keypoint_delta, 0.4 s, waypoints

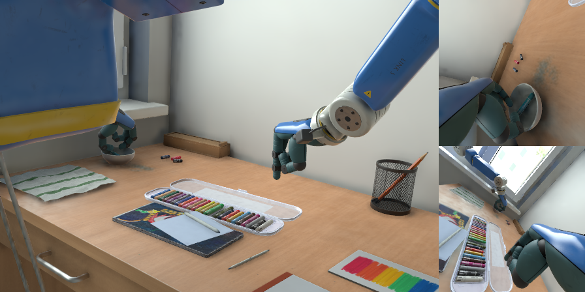R 125 261 848, -18 95 25, -42 -31 85, 0, tips 21 44 80, 17 48 125, 6 44 74. L -251 333 1205, -23 94 26, -73 0 -68, 7, tips 18 -31 106, 18 -63 108, 6 -43 74. Camera 1110, 1 25 97, 100 -6 0

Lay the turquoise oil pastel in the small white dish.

Rt500501500i500500500m500500501 L494466495497499497504499503t500499500i500500500m500500500
